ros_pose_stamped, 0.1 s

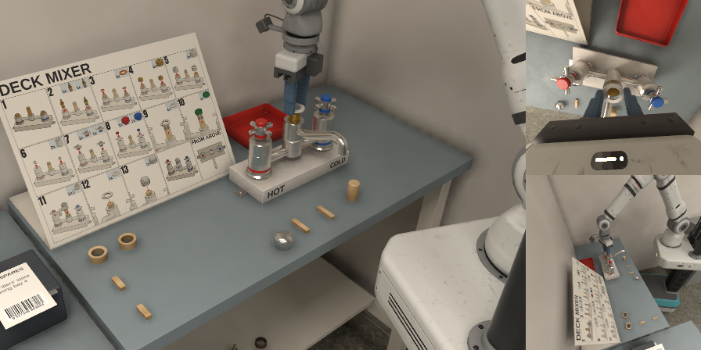R 551 206 163, 0 0 -100, 66 -75 0, 37. Camera -453 610 725, 78 -27 -57, -29 -95 4
pose: {position: {x: 0.5509, y: 0.2064, z: 0.1625}, orientation: {x: -0.937, y: -0.350, z: 0.003, w: 0.000}}
gripper: {position: 0.0371}

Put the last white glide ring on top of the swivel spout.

pose: {position: {x: 0.5501, y: 0.2065, z: 0.1583}, orientation: {x: -0.937, y: -0.350, z: 0.003, w: 0.000}}
gripper: {position: 0.0293}
